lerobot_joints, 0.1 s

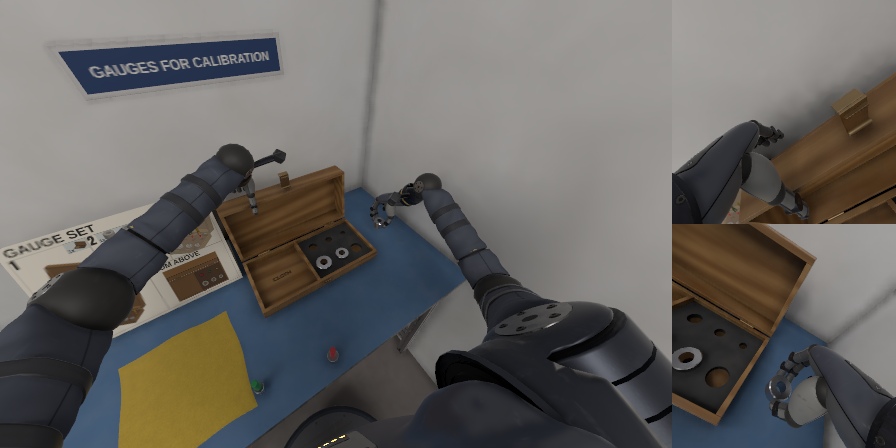R joints 20 42 3 84 55 -73 -9, 567 -435 92, -2 16 -99, 99 11 -1, 30, tips 15 24 124, 24 70 125, 6 69 125, -10 43 56, -22 42 51. L joints 77 -2 -68 56 30 -78 60, 714 -42 225, 9 1 -100, -99 -10 -9, 96, tips 15 9 124, 21 -105 125, 4 -107 126, -13 -107 122, -28 -105 102. Torso joints 790. Base. Camera 124 -38 644, 64 -32 -70, -45 -89 0
{"right_j1.pos": 19.5, "right_j2.pos": 41.8, "right_j3.pos": 3.1, "right_j4.pos": 84.5, "right_j5.pos": 55.2, "right_j6.pos": -72.9, "right_j7.pos": -9.1, "right_grip.pos": 32, "right_thumb_x.pos": 15.4, "right_thumb_y.pos": 23.9, "right_thumb_z.pos": 124.1, "right_index_x.pos": 23.8, "right_index_y.pos": 69.8, "right_index_z.pos": 125.2, "right_middle_x.pos": 6.2, "right_middle_y.pos": 68.7, "right_middle_z.pos": 125.1, "right_ring_x.pos": -10.3, "right_ring_y.pos": 42.7, "right_ring_z.pos": 55.5, "right_little_x.pos": -22.0, "right_little_y.pos": 41.7, "right_little_z.pos": 50.6, "left_j1.pos": 76.8, "left_j2.pos": -1.8, "left_j3.pos": -68.2, "left_j4.pos": 56.3, "left_j5.pos": 30.0, "left_j6.pos": -78.1, "left_j7.pos": 59.5, "left_grip.pos": 100, "left_thumb_x.pos": 15.2, "left_thumb_y.pos": 9.4, "left_thumb_z.pos": 123.9, "left_index_x.pos": 21.0, "left_index_y.pos": -104.6, "left_index_z.pos": 124.6, "left_middle_x.pos": 3.9, "left_middle_y.pos": -106.5, "left_middle_z.pos": 125.5, "left_ring_x.pos": -12.6, "left_ring_y.pos": -107.0, "left_ring_z.pos": 122.0, "left_little_x.pos": -28.0, "left_little_y.pos": -104.6, "left_little_z.pos": 102.1, "t1.pos": 789.9, "forward.pos": 0.0, "left.pos": 0.0, "turn_left.pos": 0.0}

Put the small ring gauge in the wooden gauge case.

{"right_j1.pos": 16.6, "right_j2.pos": 39.6, "right_j3.pos": 1.9, "right_j4.pos": 90.5, "right_j5.pos": 51.7, "right_j6.pos": -72.5, "right_j7.pos": -4.0, "right_grip.pos": 16, "right_thumb_x.pos": 16.3, "right_thumb_y.pos": 39.3, "right_thumb_z.pos": 120.0, "right_index_x.pos": 22.7, "right_index_y.pos": 60.8, "right_index_z.pos": 123.2, "right_middle_x.pos": 6.4, "right_middle_y.pos": 61.0, "right_middle_z.pos": 122.9, "right_ring_x.pos": -10.4, "right_ring_y.pos": 43.0, "right_ring_z.pos": 55.1, "right_little_x.pos": -21.4, "right_little_y.pos": 41.2, "right_little_z.pos": 50.9, "left_j1.pos": 81.0, "left_j2.pos": -0.5, "left_j3.pos": -69.9, "left_j4.pos": 58.7, "left_j5.pos": 31.9, "left_j6.pos": -79.4, "left_j7.pos": 60.8, "left_grip.pos": 100, "left_thumb_x.pos": 15.2, "left_thumb_y.pos": 11.6, "left_thumb_z.pos": 123.0, "left_index_x.pos": 21.0, "left_index_y.pos": -105.4, "left_index_z.pos": 124.4, "left_middle_x.pos": 4.0, "left_middle_y.pos": -106.2, "left_middle_z.pos": 125.3, "left_ring_x.pos": -12.6, "left_ring_y.pos": -107.1, "left_ring_z.pos": 122.0, "left_little_x.pos": -28.1, "left_little_y.pos": -104.4, "left_little_z.pos": 102.2, "t1.pos": 790.4, "forward.pos": 0.0, "left.pos": 0.0, "turn_left.pos": 0.0}
